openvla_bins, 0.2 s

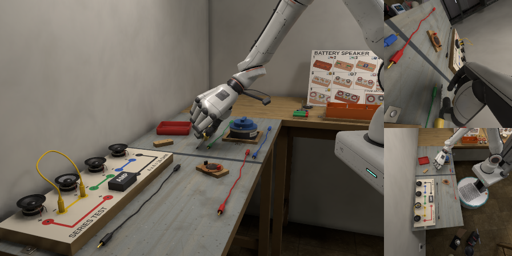R 37 30 1250, -42 77 49, -59 18 -79, 9, tips 24 45 155, 25 89 157, 9 61 105, -14 57 94, -30 56 84. Base. Camera 1232, -2 -96 -29

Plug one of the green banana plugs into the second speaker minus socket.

127 136 130 128 128 128 5 128 129 128 128 126 128 128 128 128 128 128 128 128 128 128 128 128 128
